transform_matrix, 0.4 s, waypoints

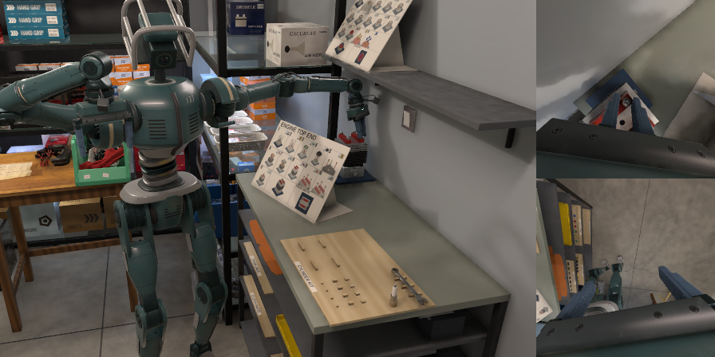R 359 -298 418, 0 0 -100, 0 -100 0, 110. L 180 830 202, 28 7 -96, 30 -95 1, 21. Base. Camera 1558 -639 842, -75 53 -40, 58 82 1
right matrix: 1.000 0.000 -0.001 0.359 0.000 -1.000 0.000 -0.298 -0.001 0.000 -1.000 0.418; gripper: 0.110
left matrix: 0.911 0.301 0.281 0.180 0.292 -0.954 0.075 0.830 0.291 0.014 -0.957 0.202; gripper: 0.021
base: 0.000 0.000 0.000

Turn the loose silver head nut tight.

right matrix: 1.000 0.000 -0.001 0.360 0.000 -1.000 0.000 -0.298 -0.001 0.000 -1.000 0.418
left matrix: 0.797 0.551 0.247 0.181 0.532 -0.835 0.142 0.830 0.285 0.018 -0.958 0.203
